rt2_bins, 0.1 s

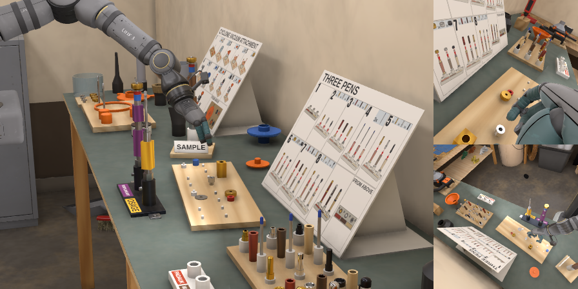R 581 -288 876, 35 -2 -94, -6 -100 0, 20, tips 14 17 90, 14 62 91, 6 37 62. Base. Camera 133 -1833 1339, 28 92 -28, 96 -29 -1

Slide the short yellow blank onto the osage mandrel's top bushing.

0 130 130 122 128 128 122 191 128 128 128 128 128 128 128 128 128 128 128 128
